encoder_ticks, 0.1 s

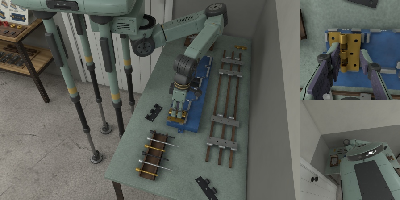R joints -21 106 81 136 73 80 -107, 433 -264 63, -1 -7 -100, 15 99 -7, 35. Torso joints 608. Base. Camera 412 -936 869, -10 66 -75, 99 15 0
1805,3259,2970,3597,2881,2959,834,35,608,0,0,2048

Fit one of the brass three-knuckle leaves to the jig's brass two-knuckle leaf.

1806,3255,2980,3601,2892,2953,832,26,608,0,0,2048
